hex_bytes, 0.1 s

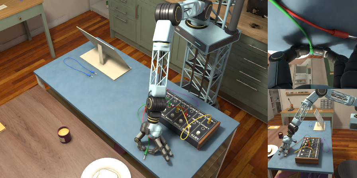R 66 1317 851, -16 86 -48, 90 -7 -42, 8, tips 0 -19 158, 30 125 156, 0 12 161, -30 125 157. Base. Camera 1325, 0 70 71, 100 0 0

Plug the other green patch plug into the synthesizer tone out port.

800800800800800800FFF8008417D98007D982680078B7A98007DA826800800800
